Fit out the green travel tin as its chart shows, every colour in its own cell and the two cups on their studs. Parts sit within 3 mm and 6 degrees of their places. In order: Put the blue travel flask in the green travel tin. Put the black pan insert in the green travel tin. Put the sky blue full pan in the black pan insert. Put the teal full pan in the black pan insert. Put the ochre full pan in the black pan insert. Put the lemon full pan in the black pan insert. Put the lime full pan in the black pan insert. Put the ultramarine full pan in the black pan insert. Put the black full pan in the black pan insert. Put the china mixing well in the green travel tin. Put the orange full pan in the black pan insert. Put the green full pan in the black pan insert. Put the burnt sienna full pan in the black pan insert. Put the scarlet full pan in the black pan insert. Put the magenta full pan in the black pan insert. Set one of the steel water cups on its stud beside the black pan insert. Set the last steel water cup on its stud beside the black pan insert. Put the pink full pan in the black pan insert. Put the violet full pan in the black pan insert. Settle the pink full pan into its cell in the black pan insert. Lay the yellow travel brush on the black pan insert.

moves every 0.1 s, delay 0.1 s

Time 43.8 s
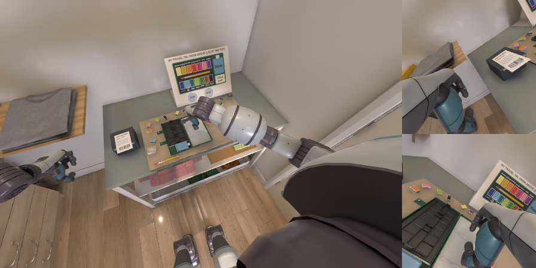C556 R485667378501600501462499592017t524532634i526584635m509554593e599625305 L358655301501600499539499408017t524468633i526416635m508446593e335559173

R442506478499467502500e476496520
R442506478500467502500e472495522
R442508477500467502500e469494523
R442507478500467502500
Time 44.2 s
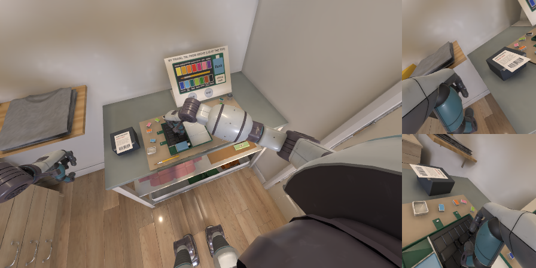C556 R458671367500600502420499560017t524532634i526584635m509554593e589624313 L358655301501600499539499408017t524468633i526416635m508446593e335559173

R443506479499468502500
R447507480499470501500
R454508483500474501500
R468507488500482501500
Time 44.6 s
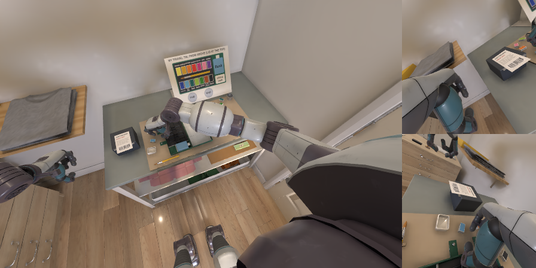C556 R435674358499600501402499520017t524532634i526584635m509554593e573621323 L358655301501600499539499408017t524468633i526416635m508446593e335559173

R482507493499490501500
R492505497499495501500
hold
hold
